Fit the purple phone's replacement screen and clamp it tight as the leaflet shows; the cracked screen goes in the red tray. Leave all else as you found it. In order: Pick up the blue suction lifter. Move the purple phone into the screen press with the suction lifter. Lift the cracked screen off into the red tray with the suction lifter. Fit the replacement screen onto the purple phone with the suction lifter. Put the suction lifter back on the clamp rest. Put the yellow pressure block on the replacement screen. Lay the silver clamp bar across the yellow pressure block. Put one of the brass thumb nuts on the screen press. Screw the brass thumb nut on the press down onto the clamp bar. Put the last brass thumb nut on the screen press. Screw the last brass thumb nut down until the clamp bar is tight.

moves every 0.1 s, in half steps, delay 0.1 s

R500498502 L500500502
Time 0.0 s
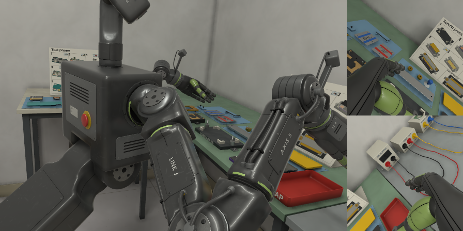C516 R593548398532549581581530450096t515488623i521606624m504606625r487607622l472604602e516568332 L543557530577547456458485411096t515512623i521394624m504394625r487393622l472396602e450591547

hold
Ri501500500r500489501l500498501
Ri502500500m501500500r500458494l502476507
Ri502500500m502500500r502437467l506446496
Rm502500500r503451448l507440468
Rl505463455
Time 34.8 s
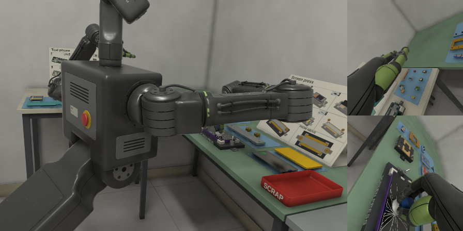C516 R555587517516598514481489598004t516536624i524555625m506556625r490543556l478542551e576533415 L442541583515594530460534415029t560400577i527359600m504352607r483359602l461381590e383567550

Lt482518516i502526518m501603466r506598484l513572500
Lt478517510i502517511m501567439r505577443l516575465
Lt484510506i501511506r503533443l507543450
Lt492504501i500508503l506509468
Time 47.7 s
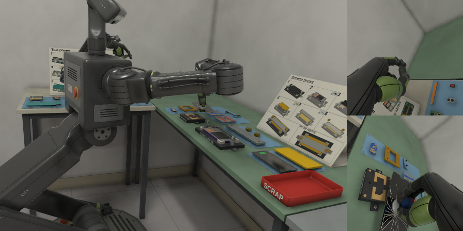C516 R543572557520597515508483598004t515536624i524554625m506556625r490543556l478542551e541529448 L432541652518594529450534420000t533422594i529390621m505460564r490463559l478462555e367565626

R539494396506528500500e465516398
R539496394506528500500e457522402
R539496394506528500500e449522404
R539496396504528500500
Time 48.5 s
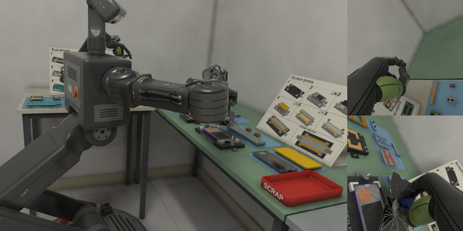C516 R560571512528595513546475585004t515536624i524554625m506556625r490543556l478542551e519539410 L432541652518594529451534420000t533422594i529390621m505460564r490463559l478462555e367566626

R539502398500530500500
R541500398500530500500
R541502398498530500500
R541504400498528502500e449524472
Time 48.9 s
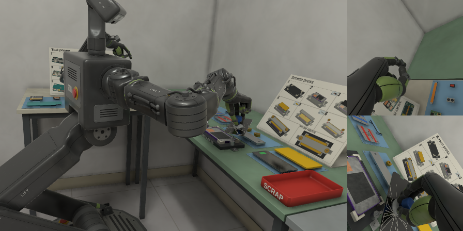C516 R568571490530595507564475572004t516536624i524555625m506556625r490543556l478542551e506543400 L432541652518594529451534420000t533422594i529390621m505460564r490463559l478462555e367566626

R541504400498530502500
R541504400496530502500
R541504400494530504500
R541506400494530504500
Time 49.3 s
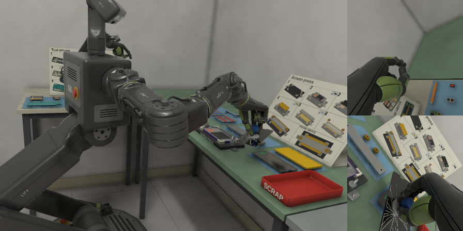C516 R577573468529596499579477557004t516536624i524555625m506556625r490543556l478542551e498547396 L432541652518594529451534420000t533422594i529390621m505460564r490463559l478462555e367565626

R541508400494532504500e482510493
R541508402494532506500e488508495
R543508402494532506500e496502498
R543508402492532506500e504498502
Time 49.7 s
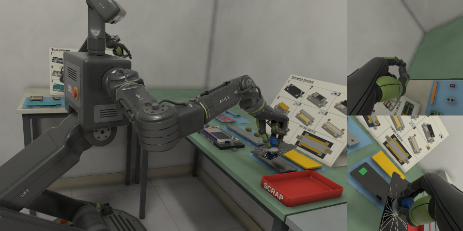C516 R585574446523597489591483538004t516536624i524555625m506556625r490543556l478542551e495548395 L432541652518594529451534420000t533422594i529390621m505460564r490463559l478462555e367565626

R539510404492530508500
R534518420494526506500
R525528443494520504500
R515530469
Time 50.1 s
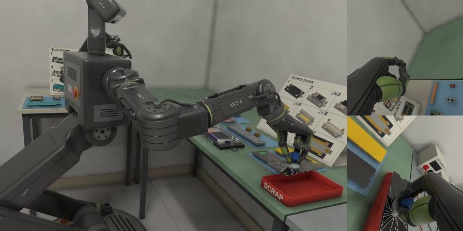C516 R592578426515597481598489519004t516536624i524555625m506556625r490543556l478542551e497547396 L432541652518594529451534420000t533422594i529390621m505460564r490463559l478462555e367566626

R506524492
R500514502
hold
hold
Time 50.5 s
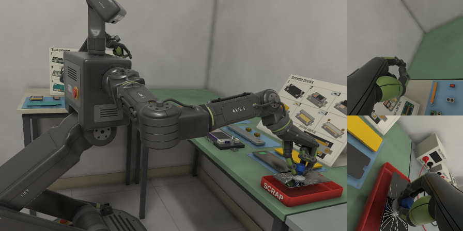C516 R593583424514597480598490517004t516536624i524555625m506556625r490543556l478542551e496547396 L432541652518594529451534420000t533422594i529390621m505460564r490463559l478462555e367566626

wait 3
R502498504
hold
R502498504
hold
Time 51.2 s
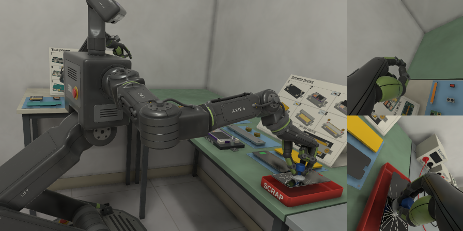C516 R594583424514597480598490517004t516536624i524555625m506556625r490543556l478542551e496547396 L432541652518594529451534420000t533422594i529390621m505460564r490463559l478462555e367566626

hold
R506508504
R510520504502502498500
R508532504
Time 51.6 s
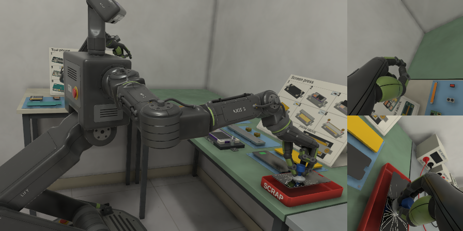C516 R595585424514597480598489516004t516536624i524555625m506556625r490543556l478542551e497546396 L432541652518594529451534420000t533422594i529390621m505460564r490463559l478462555e367565626

R502538502
R500532502
R500522502
hold
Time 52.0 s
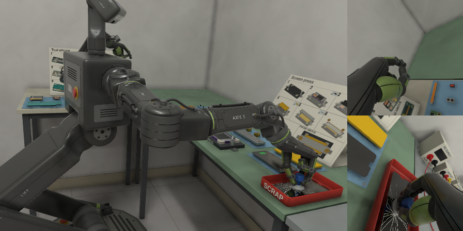C516 R595591425514597480598489516004t516536624i524555625m506556625r490543556l478542551e497546396 L432541652518594529451534420000t533422594i529390621m505460564r490463559l478462555e367566626

R502502502
hold
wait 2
R500502502
R500506502t502518493i498494498m499489494
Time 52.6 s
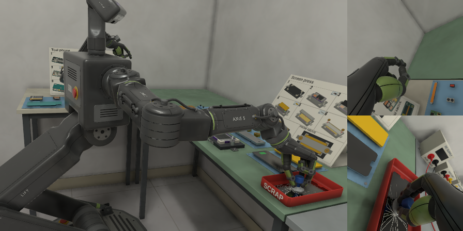C516 R595592425515597480598489516004t516536624i524555625m506556625r490543556l478542551e497546396 L432541652518594529451534420000t533422594i529390621m505460564r490463559l478462555e367566626

R498508500502500496500
R496510500504500492500
R496512498503500488500
R496512498505500486500
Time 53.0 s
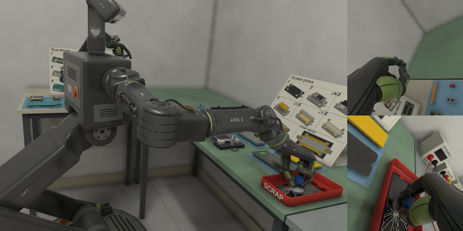C516 R595592425519597482597484516004t515537624i523555625m505557625r490543556l478542551e494547395 L432541652518594529451534420000t533422594i529390621m505460564r490463559l478462555e367566626

R496510496505500486500
R496512496507500484500
R496510496507500482500
R494510494507500480500
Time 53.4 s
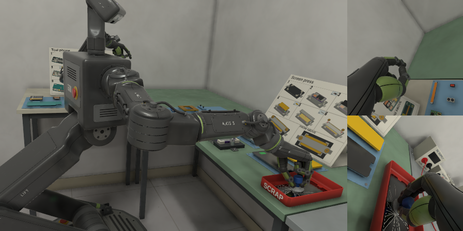C516 R594592425530594487595472515004t515537623i524556625m505557625r490543556l478542551e489548393 L432541652518594529451534420000t533422594i529390621m505460564r490463559l478462555e367565626

R496512494507500480500t503516494i498491497m500487493
R496512496507500482500
R498512498505500488500
hold
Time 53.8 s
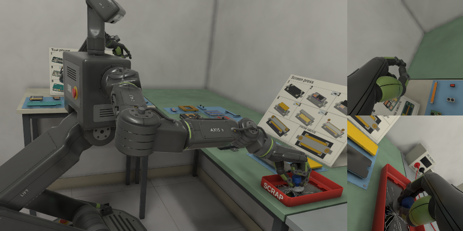C516 R593592424543590491590458514004t515537623i524556625m506557625r490543556l478542551e483552392 L432541652518594529451534420000t533422594i529390621m505460564r490463559l478462555e367565626

hold
R502498500
R502490498
R502466502502502500500
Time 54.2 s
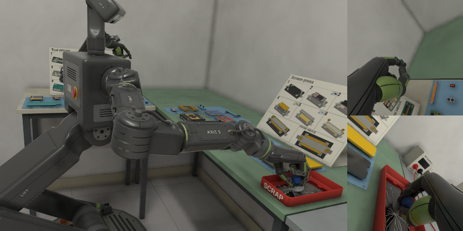C516 R593591424544590491590458513004t516537624i524556625m506557625r490543556l478542551e483551392 L432541652518594529451534420000t533422594i529390621m505460564r490463559l478462555e367565626

R500442510504508502500
R501440524508518504500
R504452540512530503500
R505466554518542505500
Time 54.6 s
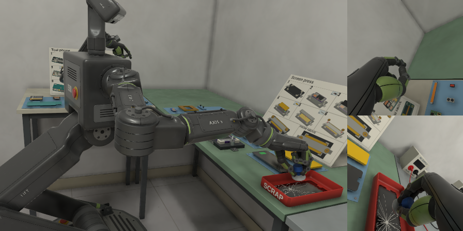C516 R593581427541591492591459503004t516537624i524556625m506557625r490543556l478542551e487550393 L432541652518594529451534420000t533422594i529390621m505460564r490463559l478462555e367565626

R505478562522548505500
R503486566520552507500
R503490568518556509500
R505494568515558513500
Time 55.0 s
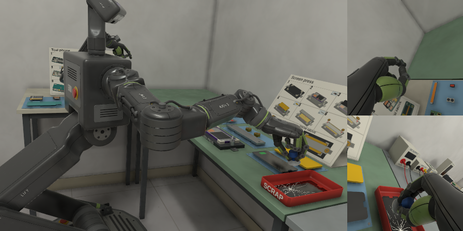C516 R594577440534594492587465465004t516537624i524556625m506557625r490543556l478542551e505545400 L432541652518594529451534420000t533422594i529390621m505460564r490463559l478462555e367565626

R505498566511558517500
R507500562505556520500
R507502560503556522500e593452600
R505506558501556526500
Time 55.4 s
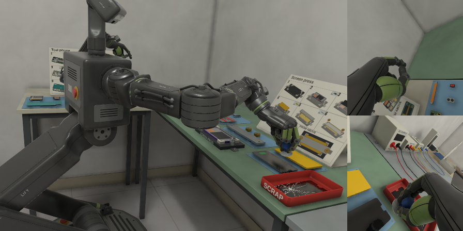C516 R594577454518598488568479430004t516537624i524556625m506557625r490543556l478542551e526535418 L432541652518594529451534420000t533422594i529390621m505460564r490463559l478462555e367566626

R505504556499556526500
R505512554497552526500
R506516550497548524500e547476612
R504530538499538520500e530478591
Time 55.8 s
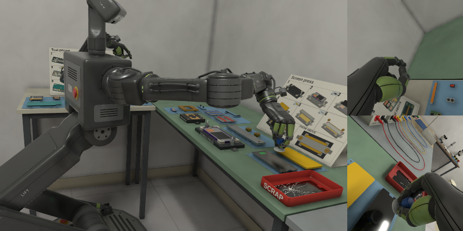C516 R594580465493599485538488408004t516537624i524556625m506557625r490543556l478542551e540530442 L432541652518594529451534420000t533422594i529390621m505460564r490463559l478462555e367565626

R503536524499526512500e517494561
R500536510e510506532
R500526502
R500514498502500500500
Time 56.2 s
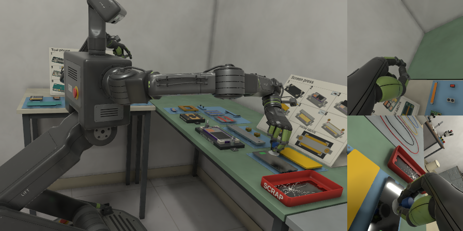C516 R594587470483597485524490403004t516537624i524556625m506557625r490543556l478542551e542530450 L432541652518594529450534420000t533422594i529390621m505460564r490463559l478462555e367566626

hold
hold
hold
hold
Rt500516494m500489494
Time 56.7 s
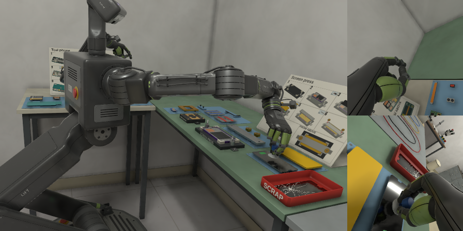C516 R594588470483598486524491403004t516537624i524556625m506557625r490543556l478542551e542530450 L432541652518594529451534420000t533422594i529390621m505460564r490463559l478462555e367565626

R498498496
hold
hold
hold
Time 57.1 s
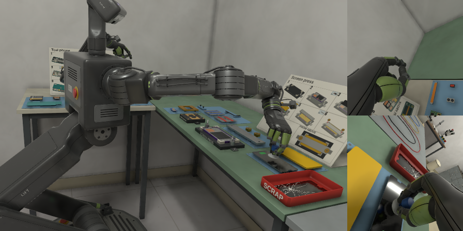C516 R594588470483598486524491403004t516536624i524555625m507557625r490543556l478542551e542530450 L432541652518594529451534420000t533422594i529390621m505460564r490463559l478462555e367565626

R502504498498500498500
R504510498498500496500
R502514498498498496500
R502512500498498496500
R500510500
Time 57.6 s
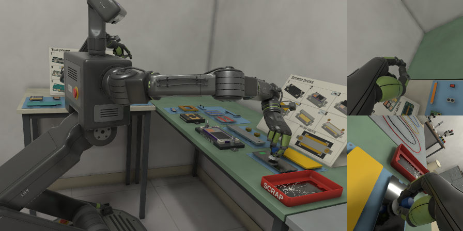C516 R595590469485598484524488404004t516536624i524555625m507557625r490543556l478542551e542531450 L432541652518594529450534420000t533422594i529390621m505460564r490463559l478462555e367565626

R500510500
hold
hold
R500500498
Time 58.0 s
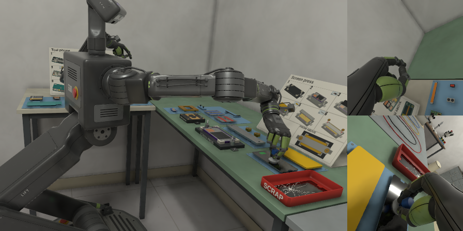C516 R595591469486598484524488404004t516536624i524555625m507557625r490543556l478542551e542532450 L432541652518594529451534420000t533422594i529390621m505460564r490463559l478462555e367565626

R500492498
R500480498
R500470500
R498472500
